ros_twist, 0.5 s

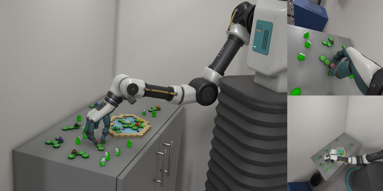R 584 -192 25, -1 0 -100, 98 18 -1, 19, tips 15 29 124, 24 64 125, 7 62 126, -10 40 66, -21 39 59. Base. Camera 895 1029 607, -35 -89 -31, -94 34 7

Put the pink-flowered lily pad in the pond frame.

twist: {linear: {x: 0.000, y: 0.001, z: -0.008}, angular: {x: 0.00, y: 0.00, z: 0.00}}
gripper: {position: 0.000}
thumb: {thumb_x: 0.000, thumb_y: 0.007, thumb_z: 0.000}
index: {index_x: 0.000, index_y: -0.011, index_z: 0.000}
middle: {middle_x: -0.002, middle_y: -0.007, middle_z: -0.001}
ring: {ring_x: 0.000, ring_y: 0.000, ring_z: 0.000}
little: {little_x: 0.000, little_y: 0.000, little_z: 0.000}
cmd_vel: {linear: {x: 0.000, y: 0.000}, angular: {z: 0.000}}
